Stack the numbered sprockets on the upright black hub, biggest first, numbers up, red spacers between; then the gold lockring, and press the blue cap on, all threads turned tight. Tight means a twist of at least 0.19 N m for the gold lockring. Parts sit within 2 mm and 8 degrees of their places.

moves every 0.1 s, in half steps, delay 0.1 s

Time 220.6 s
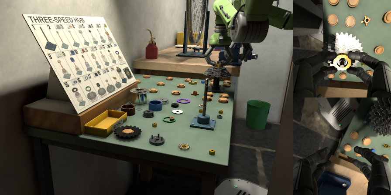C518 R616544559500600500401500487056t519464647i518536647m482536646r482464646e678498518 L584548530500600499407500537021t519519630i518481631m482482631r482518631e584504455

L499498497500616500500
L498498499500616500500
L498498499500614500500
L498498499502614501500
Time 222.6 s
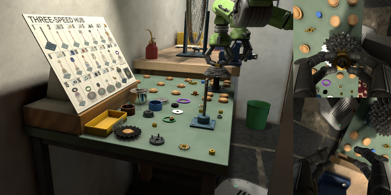C518 R616544559500600500401500487056t519464647i518536647m482536646r482464646e678498518 L584548529500600500591500458022t518519630i518482631m482482631r482518631e584492453

L501498498500494500500t501500500i500501500m500501500r500499500
L501498498500490500500t500501500i500499500m500499500r500501500
L501500498500490500500t500502500i500498500m500498500r500502500
L500500500500468500500t500503500i500497500m500497500r500503500
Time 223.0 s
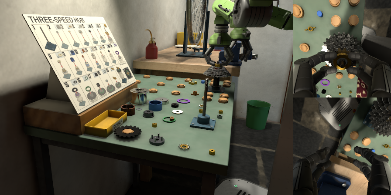C518 R616544559500600500401500487056t519464647i518536647m482536646r482464646e678498518 L584548529500600500592500462022t519520630i518481631m482482631r482519631e584492453

L500500500500428500500t500504500i500497500m500497500r500504500
L500500500500398500500t500502500i500497500
L499500497500388500500
L500498500500386500500m500498500
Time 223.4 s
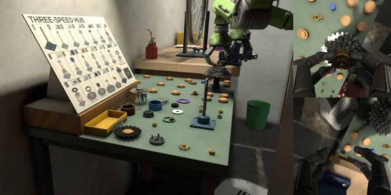C518 R616544559500600500401500487056t519464647i518536647m482536646r482464646e678498518 L584548529500600500600500505029t519523630i518478631m482479631r482522631e584494453

L500500500500386500500
L500500500500386500500
L500500500500386500500
L500500500500386500500
